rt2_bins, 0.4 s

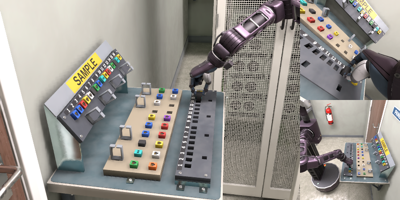R 475 -257 60, 0 0 -100, 100 3 0, 8, tips 13 25 104, 13 53 105, 5 38 52, -8 35 47, -18 35 43. Base. Camera 380 789 597, 22 -85 -47, -97 -23 -5

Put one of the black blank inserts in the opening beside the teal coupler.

0 129 128 128 128 128 128 255 128 128 128 128 128 128 128 128 128 128 128 128 128 128 128 128 128 128
